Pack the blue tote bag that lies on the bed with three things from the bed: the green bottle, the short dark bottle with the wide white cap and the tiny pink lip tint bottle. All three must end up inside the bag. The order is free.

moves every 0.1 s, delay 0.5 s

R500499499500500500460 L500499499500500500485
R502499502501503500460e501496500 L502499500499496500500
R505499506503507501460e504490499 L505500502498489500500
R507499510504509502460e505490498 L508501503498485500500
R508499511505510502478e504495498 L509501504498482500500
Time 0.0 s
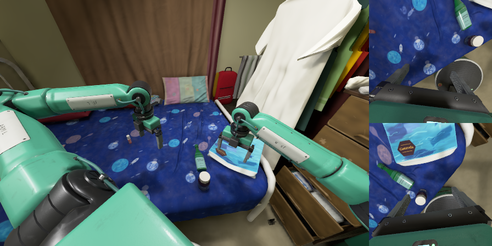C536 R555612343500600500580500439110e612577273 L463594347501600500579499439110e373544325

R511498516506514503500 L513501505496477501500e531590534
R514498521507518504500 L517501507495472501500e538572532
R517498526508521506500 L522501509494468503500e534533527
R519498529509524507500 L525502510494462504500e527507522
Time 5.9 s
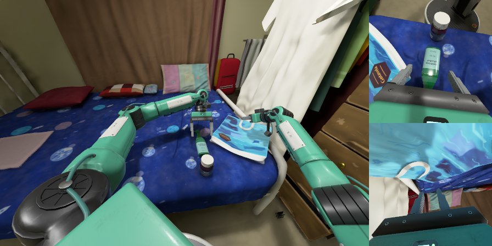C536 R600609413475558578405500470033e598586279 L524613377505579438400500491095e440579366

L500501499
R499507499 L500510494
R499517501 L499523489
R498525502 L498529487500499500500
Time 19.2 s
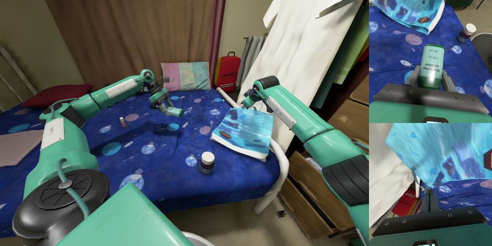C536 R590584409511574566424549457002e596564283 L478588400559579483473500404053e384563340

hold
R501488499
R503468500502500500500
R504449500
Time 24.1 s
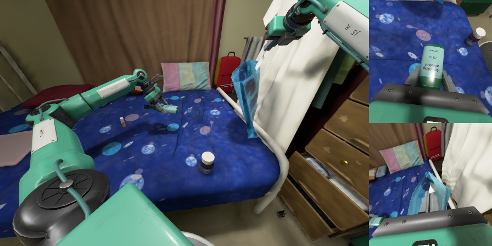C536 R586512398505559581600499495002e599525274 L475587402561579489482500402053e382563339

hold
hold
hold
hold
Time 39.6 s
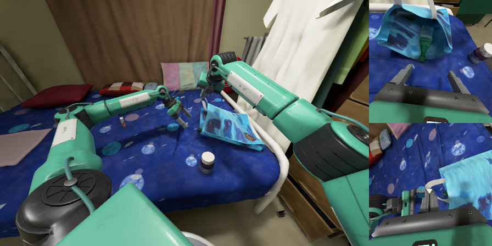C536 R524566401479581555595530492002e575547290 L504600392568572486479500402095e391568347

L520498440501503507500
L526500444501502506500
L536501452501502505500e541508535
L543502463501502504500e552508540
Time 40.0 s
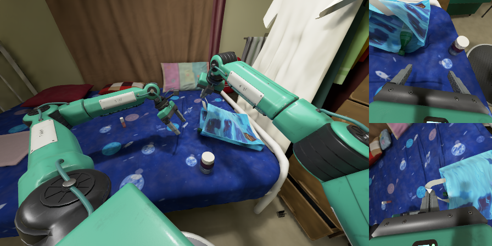C536 R525566401479581555595530492002e575547290 L496593369560579485475501403095e381562337

L534501478e539496528
Re498502501 L520501490500501501500e520485513
Re497505501 L511500496e508475505
L511500496e507470504
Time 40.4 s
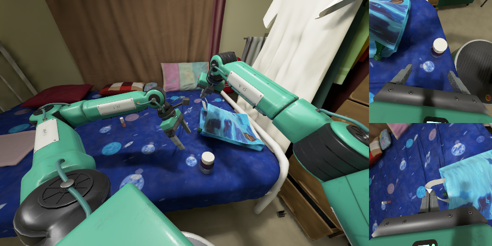C536 R525566401479581555595530492002e574547290 L506593342551585486472501404095e390565346

L510499497e506462501
R500498498 L510500497e508461500
L509501497e510464499
L507500498e509467498
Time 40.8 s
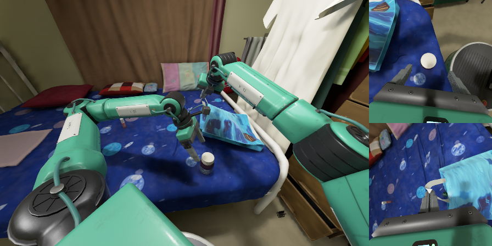C536 R524566401479581555595530492002e574548290 L518594335547587485470500405095e402560354

L504499499e505480498
R500499499
hold
hold
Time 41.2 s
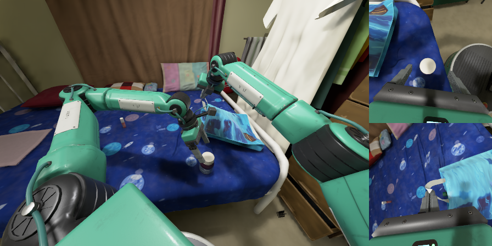C536 R524566401479581555595530492002e574548290 L522595333548587485470500405095e405544355

L503509501501501501500
L506520502501503502500
L507526501501504503500
L506525499501504504500
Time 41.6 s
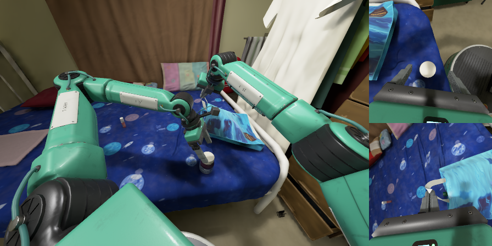C536 R524566401479581555595530492002e574548290 L524594333548587485470500405095e407538354

L505522498502504504500
L503517498501504503500
L501509498
hold
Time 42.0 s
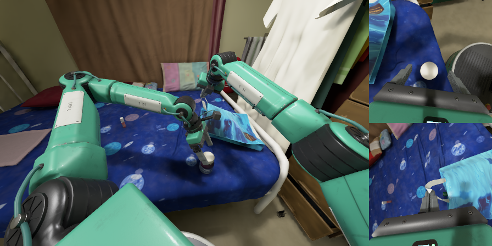C536 R524566401479581555595530492002e574548290 L526601334545588484467500406095e411539356

L500499499501500500500
L500499500501500500460
L500499499500500500460
L500499499500500500460
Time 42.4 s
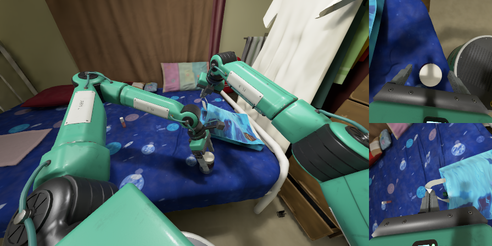C536 R524566401479581555595530492002e574548290 L527609334540590483462499407095e416540359

L501499499500500500460
L501499500500500500460
L500499500500500500490
L500499499500500500490
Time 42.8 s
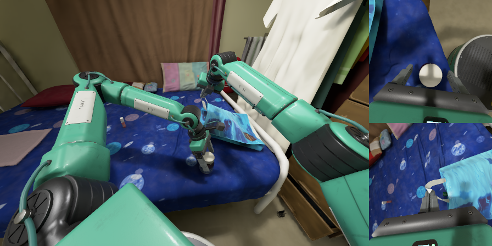C536 R524566401479581555595530492002e574548290 L527609334540590483462500407070e416540359

L500499499500500500490
hold
hold
hold
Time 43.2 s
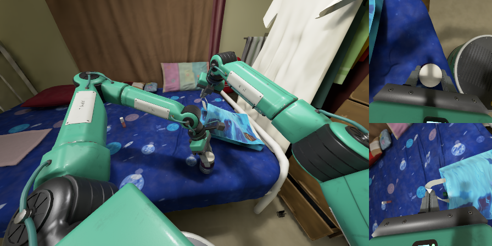C536 R524566401479581555595530492002e574548290 L527609334540590483462500407052e417540359

hold
L499484499e498492497
L496469501
L482462507501500500500
L466466515
L457474526499499497500
L458482536498498495500
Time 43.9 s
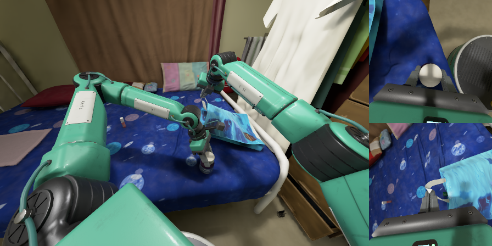C536 R524566401479581555595530492002e574548290 L527609334540590483462499407052e416539359

L466489545497496492500
L475493551497495489500
L481496557496494486500
L486497559496494484500
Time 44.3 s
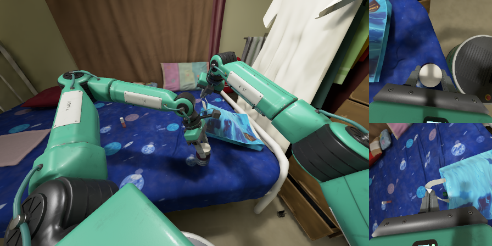C536 R524566401479581555595530492002e574548290 L518595338541590483462500407052e400542351

L493498559496493484500
L500499560496493484500
L507501560496493484500e513494511
L512502558496493485500
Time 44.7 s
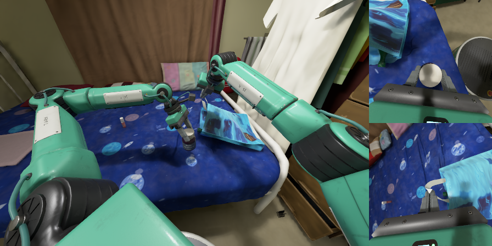C536 R524566401479581555595530492002e574548290 L504590358554582482468501405052e385554341

L513501551497494487500
L511502541498495489500
L507500524499497493500
L503499508
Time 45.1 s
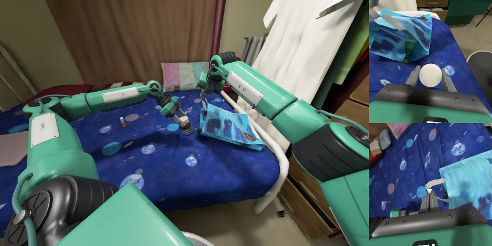C536 R524566401479581555595530492002e574548290 L501590380571568483475501403052e384556340

hold
hold
hold
hold
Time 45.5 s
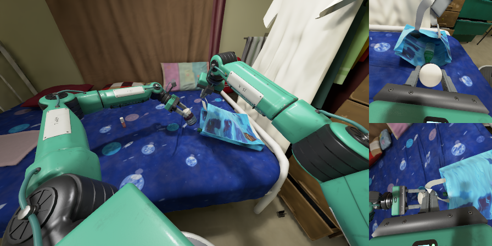C536 R524566401479581555595530492002e574548290 L506591404585551487484500401052e392554347

L501498498
hold
hold
hold
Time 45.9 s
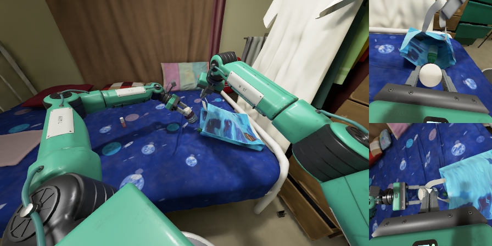C536 R525566401479581555595530492002e575548290 L506591405586550487485500401052e393554348

L513502499500498498500
L526505500500496496500
L537509500500495495500
L540509501500494495500
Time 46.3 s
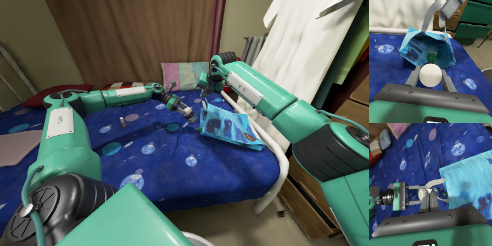C536 R524566401479581555595530492002e574548290 L506591404585550487485500401052e393554348

L542510501500493495500
L542510501500493494500
L542510502500493494500
L542509502500493494500
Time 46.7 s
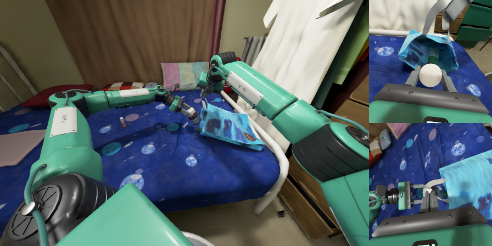C536 R524566401479581555595530492002e574548290 L516594405588546491489501401052e397555351

L541508502500493494500
L541508503500494494500
L542509504500495496500
L541508504500497497500
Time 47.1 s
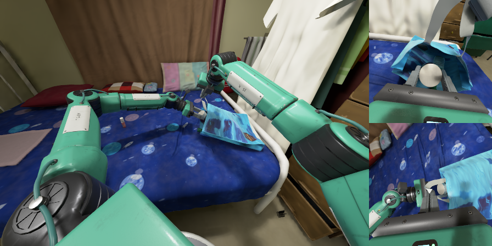C536 R524566401479581555595530492002e574548290 L531598406592540498498501400052e404556355

L535507503500498498500
L528507501
L522506500
L517504500500500500522
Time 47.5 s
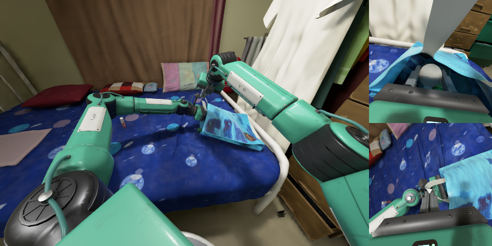C536 R524566400479581555595530492002e574548290 L551603408594532507507500400052e419562362

L511502499
L504500499
hold
hold
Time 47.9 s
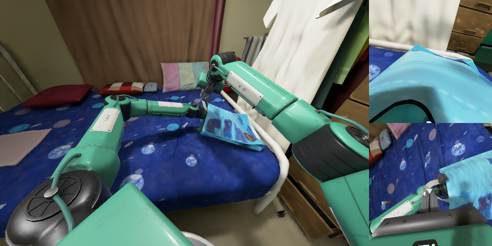C536 R524566400479581555595530492002e574548290 L562606409595531509509500400052e428565365

hold
hold
hold
L500499500
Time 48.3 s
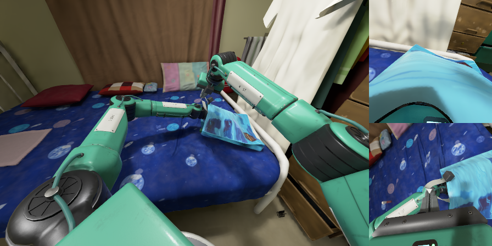C536 R524566401479581555595530492002e574548290 L566607409595531508509500400074e433566366

hold
hold
hold
hold
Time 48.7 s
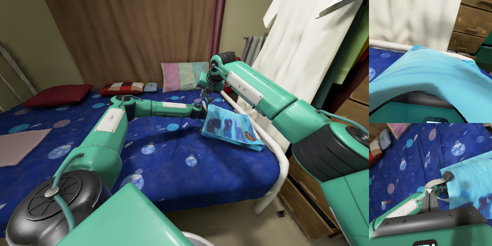C536 R524566401479581555595530492002e574548290 L566607409595531508509500400074e433566366

hold
hold
hold
L484495498
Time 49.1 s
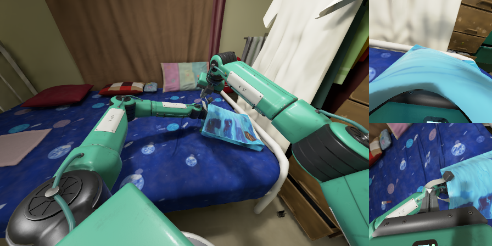C536 R524566401479581555595530492002e574548290 L566607410595531508509500400074e433566366

L467492497
L455489497
L452488496501501501481
L450490494501505507500
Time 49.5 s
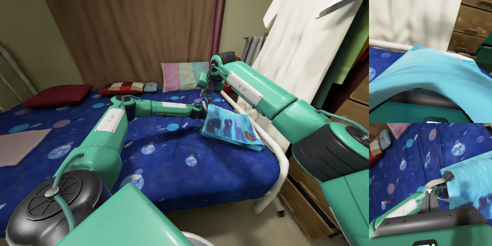C536 R524566401479581555595530492002e574548290 L566607410595531508509500400074e433566366

L448494492501509513500
L448498490501512518500
L449505488501513520500
L461516485501513519500e494482495
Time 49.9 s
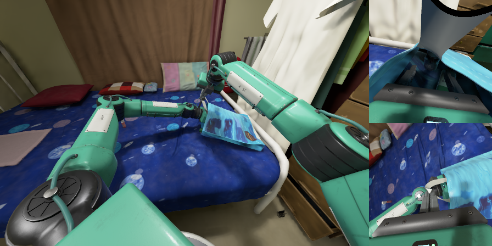C536 R524566400479581555595530492002e574548290 L549604408595532508509500400064e418563362

L475525483500511517500e503488500
L489519488500507511500
hold
hold
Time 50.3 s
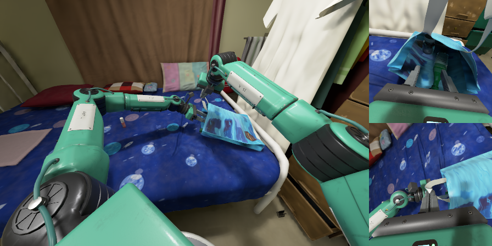C536 R524566401479581555595530492002e574548290 L528604404586551496494502400055e406553356

hold
hold
hold
hold
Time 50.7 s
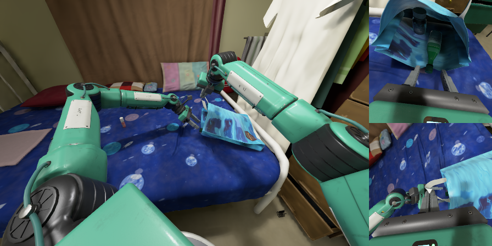C536 R524566401479581555595530492002e574548290 L521611400576564487483500401055e406549356

L501499499
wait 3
L508505498500500500491
L515512497
L519517496
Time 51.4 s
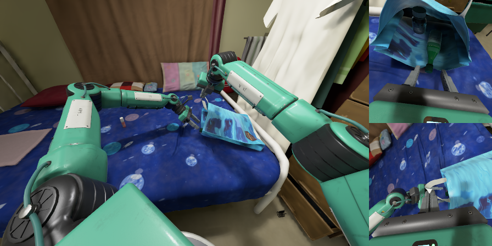C536 R524566401479581555595530492002e574548290 L521611400576564487483500401055e407549356

L517517497
L513516497
L509514498
L504508498
hold
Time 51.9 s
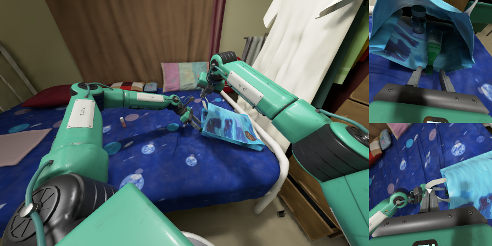C536 R524566401479581555595530492002e574548290 L525615399575564487483500401046e411550359

L500499499
L500499499500500500490
L500499499500500500490
L500499499500500500490
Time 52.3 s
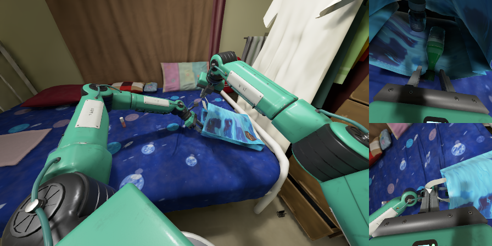C536 R524566401479581555595530492002e574548290 L530621399575564487483500401046e415552360

L500499500500500500490
L500499500501500500490
L500499499501500500490
L500499499500500500490
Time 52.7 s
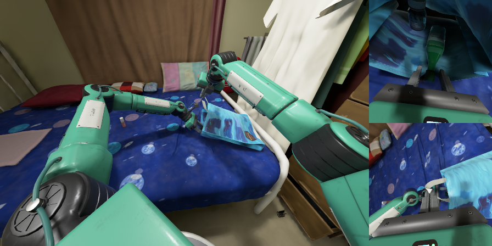C536 R524566401479581555595530492002e574548290 L530622398576564487483500401036e415552361

L500499499500500500490
L500499499500500501490
L500499499500500501490
hold
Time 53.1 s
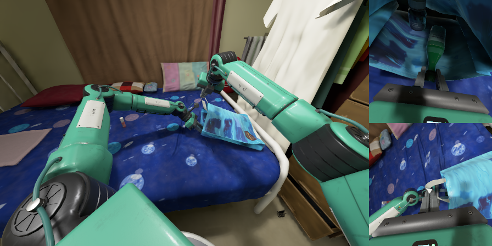C536 R524566401479581555595530492002e574548290 L530622399576564487483500401025e415552361

hold
L508492498
L518487496
L526488494
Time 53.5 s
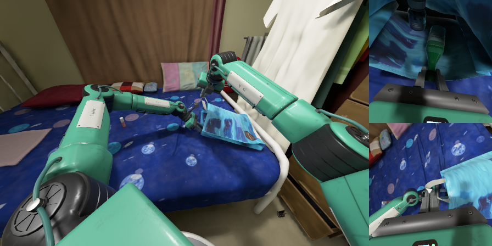C536 R524566401479581555595530492002e574548290 L530622399575564487483500401024e416552361

L528494494500500499500
L530498494
L530499494
L527504494
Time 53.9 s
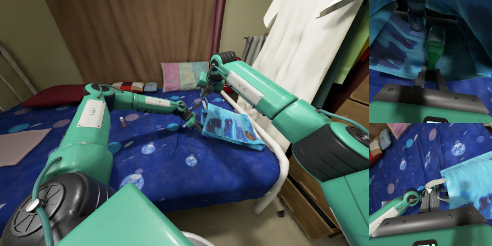C536 R524566401479581555595530492002e574548290 L534620398575565487483500401024e418550361

L522509494500500500522
L512508496500500500500
hold
L500498500
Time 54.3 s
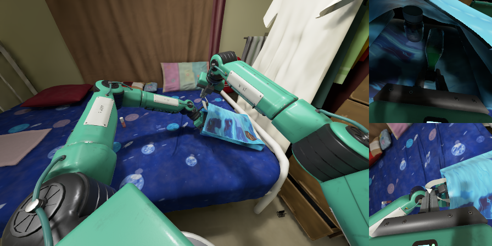C536 R524566400479581555595530492002e574547290 L544619396575565487483500401024e425549364

hold
hold
hold
hold
